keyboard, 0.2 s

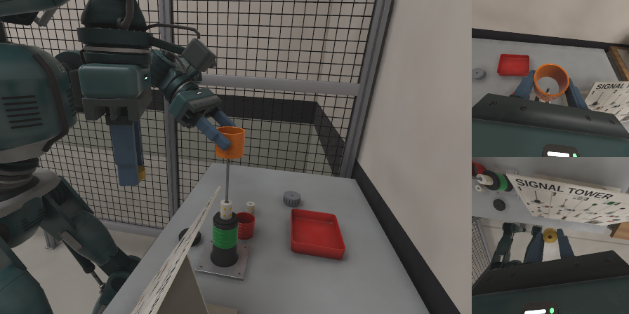R -121 133 289, 0 100 1, 19 1 -98, 27. L -3 153 495, 75 58 -32, -40 0 -92, 56. Base. Camera 1217, 2 36 93, 100 -5 0

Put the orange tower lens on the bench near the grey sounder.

R> x27 L> d9 r17 w20 q2 x11
